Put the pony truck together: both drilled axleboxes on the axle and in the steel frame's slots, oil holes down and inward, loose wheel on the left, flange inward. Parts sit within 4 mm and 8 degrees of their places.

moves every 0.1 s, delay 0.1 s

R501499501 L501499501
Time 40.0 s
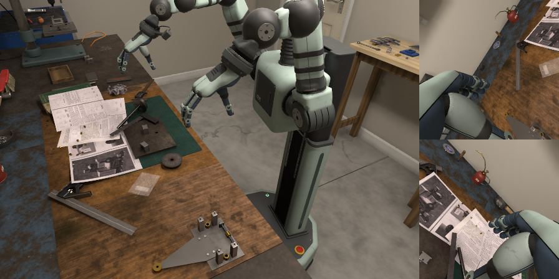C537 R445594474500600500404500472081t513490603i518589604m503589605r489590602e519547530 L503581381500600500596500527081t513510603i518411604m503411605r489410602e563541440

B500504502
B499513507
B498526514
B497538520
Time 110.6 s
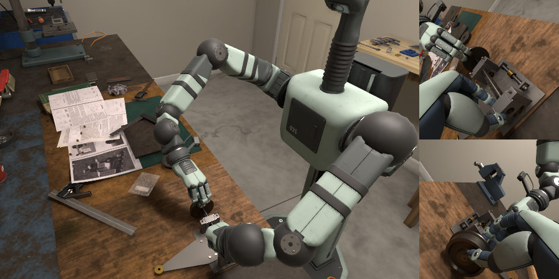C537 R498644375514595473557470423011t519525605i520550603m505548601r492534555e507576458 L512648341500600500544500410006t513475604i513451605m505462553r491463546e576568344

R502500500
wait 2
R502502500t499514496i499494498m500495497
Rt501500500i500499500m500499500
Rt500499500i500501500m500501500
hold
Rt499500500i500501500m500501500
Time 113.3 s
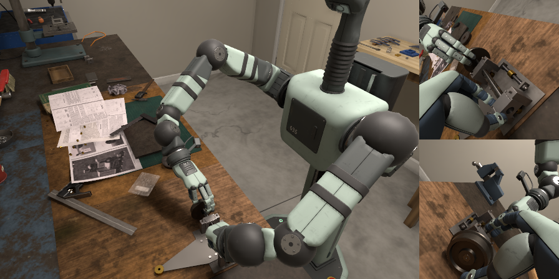C537 R499644375515594471554467422067t512499604i520579605m505579605r492534555e506576459 L512648341500600500544500410006t513475604i513451605m505462553r491463546e576568344

R503501500497505496500
R503501500497506496500
R504500499497506497500e495503506
R504500499497505497500e495504506
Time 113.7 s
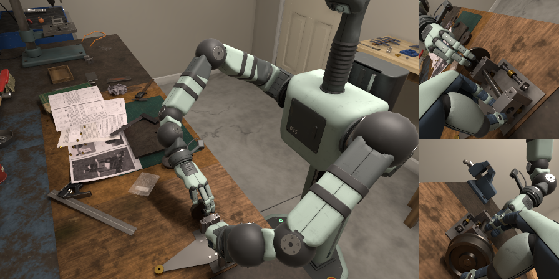C537 R500645374518592466546462420067t512499604i520579605m505579605r492534555e505577462 L512648341500600500544500410006t514475604i513451605m505462553r491463546e575568344

R504502498497504497500e496506502
R504506497498503498500e497507497
R503506497499502499500
hold
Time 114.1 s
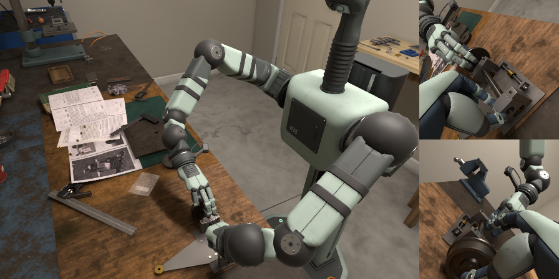C537 R501647372519591462540458419067t512499604i520579605m505579605r492534555e504578462 L512648341500600500544500410006t514475604i513451605m505462553r491463546e575568344

hold
hold
hold
R502499498
R504499495
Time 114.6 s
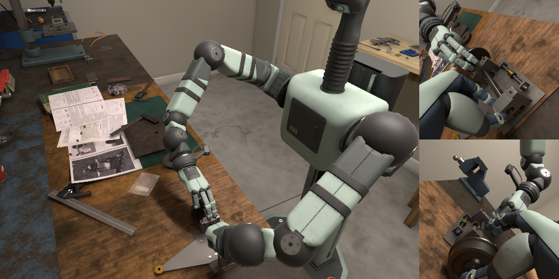C537 R501647371519590462540457419067t512499604i520579605m505579605r492534555e504578461 L512648341500600500544500410006t514475604i513451605m505462553r491463546e575568344

R504500494
R504500494
R504500495
R504499496t500503501
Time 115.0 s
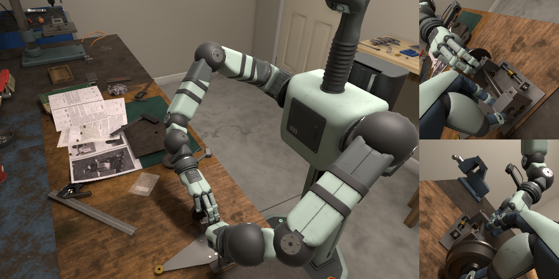C537 R502647369519591462540458419071t513496604i520579605m505579605r492534555e505579459 L512648341500600500544500410006t514475604i513451605m505462553r491463546e575568344

Rt500505501 L501501502
Rt500507501 L500502502
R502501500499500499500t501510502 L500503502
R502501500t501511502 L500504502
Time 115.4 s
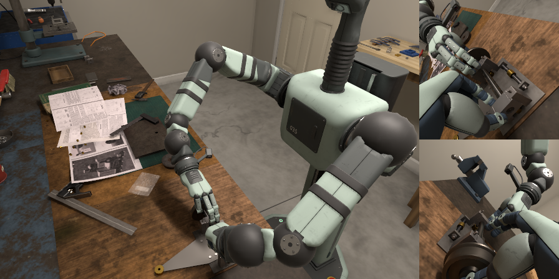C537 R503647368519591462539458418073t512493604i520579605m505579605r492534555e505579459 L512649341500600500544500410006t514475604i513451605m505462553r491463546e575569344

Rt501512502 L500505502
Rt501513502 L501505502
Rt501514502 Lt502471487
Rt501514501
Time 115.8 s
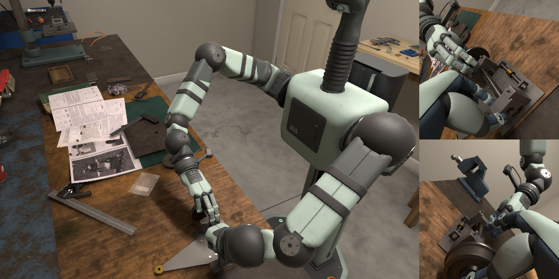C537 R503647368519591462539457418072t512495604i520579605m505579605r492534555e505579459 L512649342500600499544500410006t513475604i513452605m505462553r491463546e575569344

Rt501515501 L501502501
Rt502516501 L501500501
L501499501
Rt501516501 L501497502
Rt501516501 L501496502
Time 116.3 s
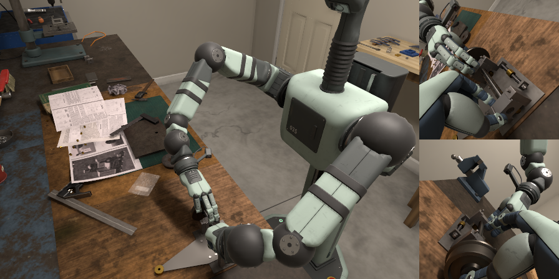C537 R502647368519591462539458418070t513497604i520579605m505579605r492534555e505579459 L512649341500600500544499410006t513475604i513452605m505462553r491463546e575569344

Rt501516501 L501495502
Rt501515501 L501495502
hold
Rt500505500 Lt503470486
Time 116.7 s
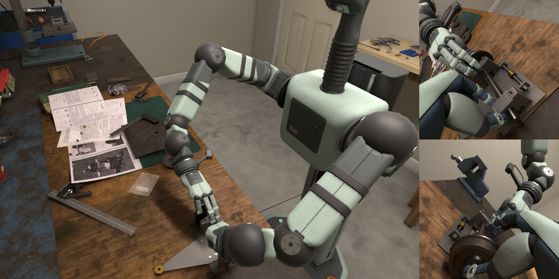C537 R503647367519590462539457419058t514509605i520579605m505579605r492534555e505579459 L512648341500600500544500410006t513475604i513451605m505462553r491463546e576568344

Rt500502500
Rt499499500
Rt499497500
Rt499496500
Rt499494500
R501499500t500493499
R501499499
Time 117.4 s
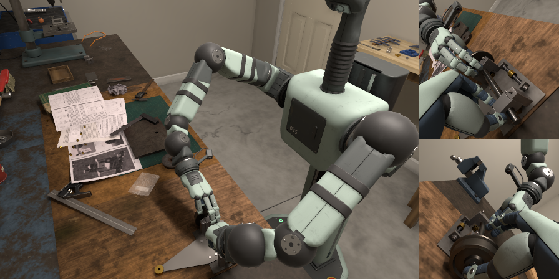C537 R503647367519590461539457419062t512504605i520579605m505579605r492534555e505579459 L512648341500600500544500410006t513475604i513451605m505462553r491463546e576568344

hold
Rt500498500
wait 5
R500500502
hold
